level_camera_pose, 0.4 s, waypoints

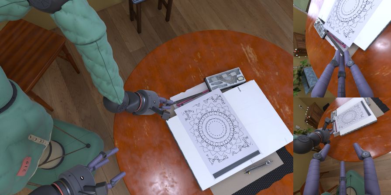R -80 669 45, 66 58 48, 59 -1 -81, 68. L 92 816 265, 71 68 18, -1 26 -96, 13. Camera 1650, 2 94 34, 100 -2 0
R480667261566558548559499419068 L523704316571568518499526404013

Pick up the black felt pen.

R501682274580541544557474422045 L504698303574565484476503403010
